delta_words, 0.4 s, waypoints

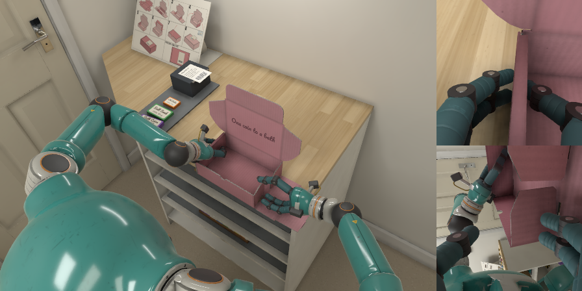R 55 840 582, -80 23 55, 18 97 -14, 66, tips 0 -42 146, 12 41 146, -12 41 146. L -88 885 803, 43 62 65, 81 4 -58, 4, tips 0 19 144, 12 -1 147, -12 -2 143. Base. Camera 913, -7 74 67, 100 10 0

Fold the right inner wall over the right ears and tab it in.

R right 12 down 1 near 12 cw 4 open 1t500500500i500500500m500501500 L left 2 down 12 away 1 tipaway 2 tipright 1 close 4t500483493i500518490m500507496 B500500500
